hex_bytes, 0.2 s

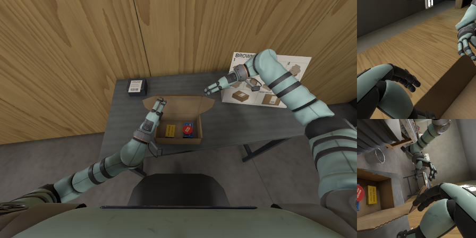R 149 376 395, -46 85 26, -81 -28 -51, 49, tips 13 8 105, 18 70 105, 3 70 105. L -64 371 297, 31 30 90, -25 94 -23, 49, tips 12 -9 104, 18 -70 105, 4 -70 105. Base. Head 0 53. Camera 1424, 0 83 55, 100 0 0

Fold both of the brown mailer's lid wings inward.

8027FC7FE80080080063C80080080080080080080080080075583178F73E936937638800800800800800800800800800800800800800800
